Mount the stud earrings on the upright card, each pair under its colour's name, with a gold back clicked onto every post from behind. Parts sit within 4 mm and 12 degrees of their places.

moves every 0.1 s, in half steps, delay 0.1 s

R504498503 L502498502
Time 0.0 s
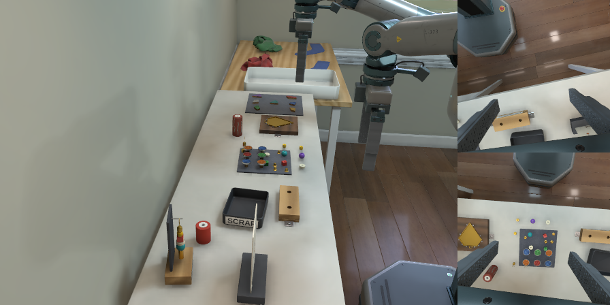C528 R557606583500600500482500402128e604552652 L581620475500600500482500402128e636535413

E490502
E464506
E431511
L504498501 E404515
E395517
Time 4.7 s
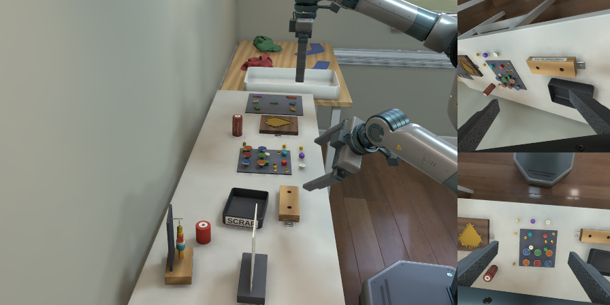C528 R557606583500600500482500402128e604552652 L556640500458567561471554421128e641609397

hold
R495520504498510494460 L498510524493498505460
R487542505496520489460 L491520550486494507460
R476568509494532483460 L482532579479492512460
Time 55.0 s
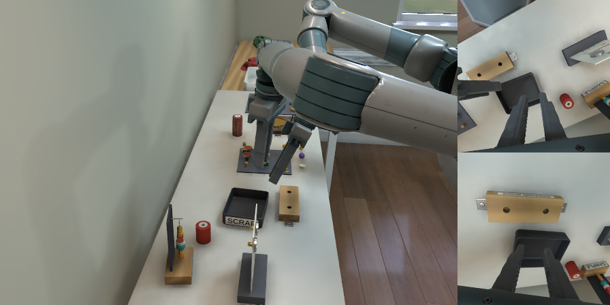C528 R532660514459589482489475404036e574564602 L522632487489599504457499410022e541554401

R504496628503490449500e564510565 L556538621524514543500
R504494619503490449500e538518539 L551548623524512543500
R503494607505490449500 L547558624526512543500
R502496597505492449500 L544562623528510540500
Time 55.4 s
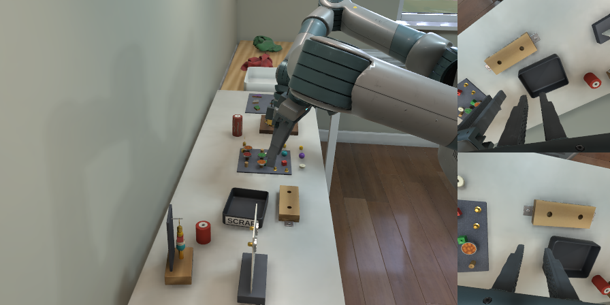C528 R532660537486597481487479403036e586563615 L531637507466592518450499413022e540552414

R501502585507492450500 L542566621528510540500
R499508579507492450500 L537566620527508538500
R499516571508492454500 L537570620527508538500
R497522565507494457500 L537570618527506536500e515608631
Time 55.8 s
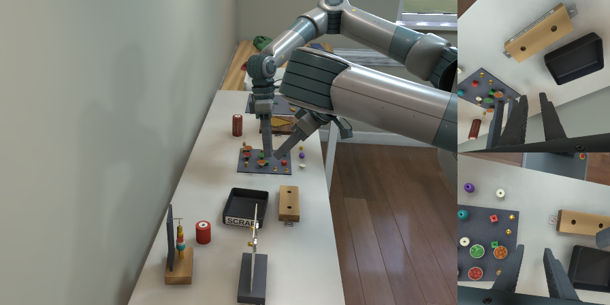C528 R532660552514598483487485402036e584566614 L537648527448579533446499416022e539562434

R497530557508494461500 L537572618524506535500e526610630
R497532549509494464500 L534570615521504531500e530630614
R499532540510492470500e450554456 L532568609518504528500e532664587
R500528531510492475500 L529564596517502522500e533680559
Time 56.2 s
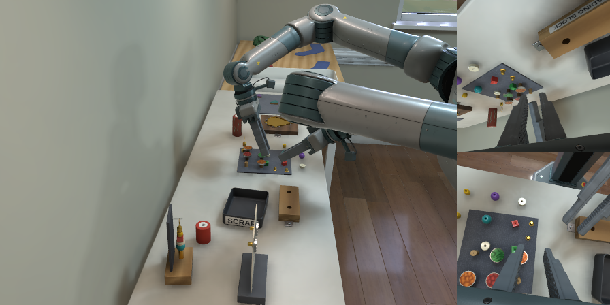C528 R531664562538592487487492401036e576571607 L543660547436563544443500418022e542580456

R501522520510494483500 L522550571513500517500e529660531
R501514512509494489500 L513534548e525620516
Le516572504
R502502501 L502508508
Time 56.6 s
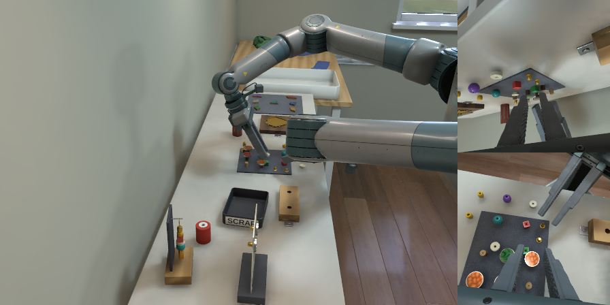C528 R530669567549587493490498401036e571578602 L547669561431553549443500418022e547605464

L500500500501500502500
R502498499502500499500 L499500498
hold
hold
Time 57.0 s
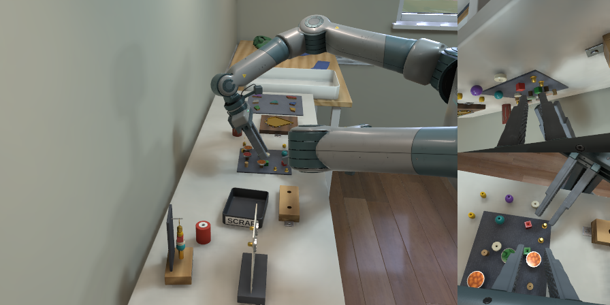C528 R530669567550587495491499400036e570578601 L547670563430552549443500418022e548610464

hold
hold
R502496493 L500498494
hold
hold
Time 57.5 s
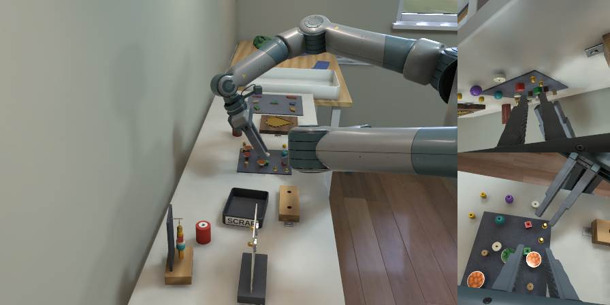C528 R531669567550587496491500400036e570578601 L547670562430552549443500418022e548610463

hold
hold
R501506498 L501508496
R501516496 L501520496e504532491
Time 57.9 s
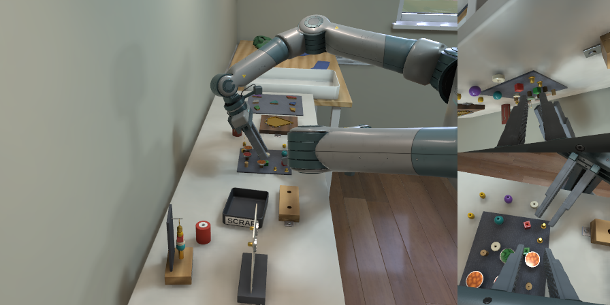C528 R530669567550587496491500400036e570578601 L547670562430551549443500418022e548610463

R501524496 L500530494e507546488
R501526496 L503532495e508554485
R501520498 L503526495
R504514499 L503520497
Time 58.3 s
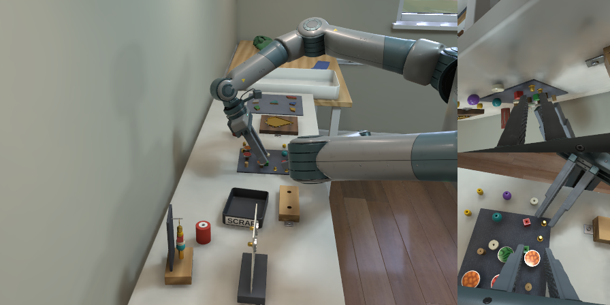C528 R530673566550586496491500400036e569580600 L547675561430552549443500418022e548615461

R502506499
hold
hold
R501498498
hold
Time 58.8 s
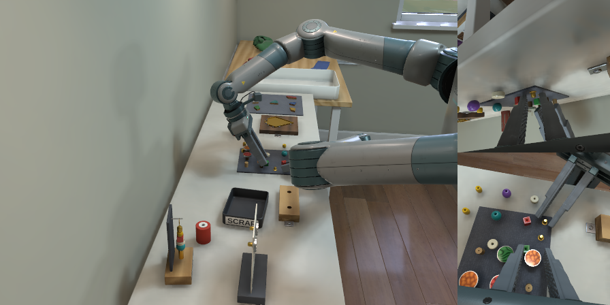C528 R530675566550587496491500400036e569581600 L547677561430551549443500418022e549619461

L501498498
R503498497500500500464 L501498498500500500478
hold
hold
hold
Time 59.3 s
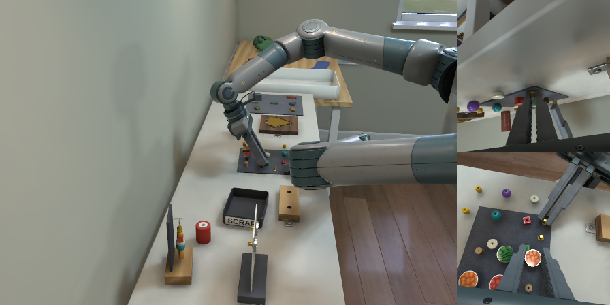C528 R530675566550587496491500400028e569581600 L547677561430552549443500418008e549619461

R501492498 L501490498
R501484498 L501480498
R501470498 L501460498
R504454499 L501440498e490464501
R504446493499500504500 L497420482499500498500e479450485
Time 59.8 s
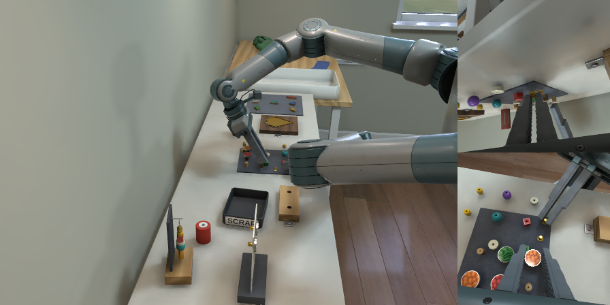C528 R530672566550587496491500400028e569580600 L547674561430552549443500418008e549618460

R506444484497500511500 L491410451496502495500e462432454
R507450471493502521500 L481408418493502490500e451426422
R507460459493502527500 L476412392490504486500e446418395
R506468446491502534500 L474418383486504481500
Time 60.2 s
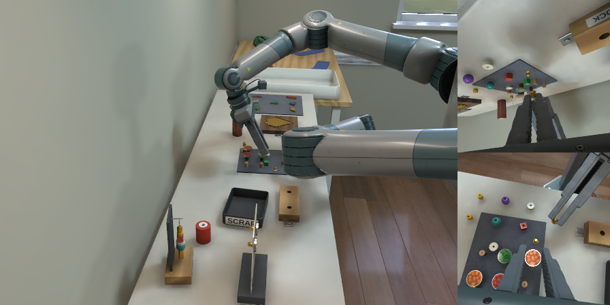C528 R531664564544590494491497400028e572575603 L545660553432555549442500419008e544608455

R507474436492500538500 L474426376483504478500
R509480427491498542500 L473432373480502474500e466420368
R510484416490498546500 L472436369478502473500e473416366
R510488408489500549500 L471438367477502471500e485414363
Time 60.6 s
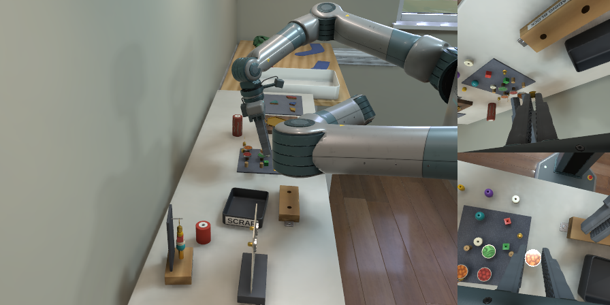C528 R532660554524597490493492401028e579569610 L540648534441567544440500420008e536595435

R508490400489500551500e521482515 L469442365474500468500e496418364
R506494393489500549500e507484502 L469444365474498466500e502424367
R505496382489500549500 L465448365473496464500e510430373
R504500372489502549500 L458454364473492462500
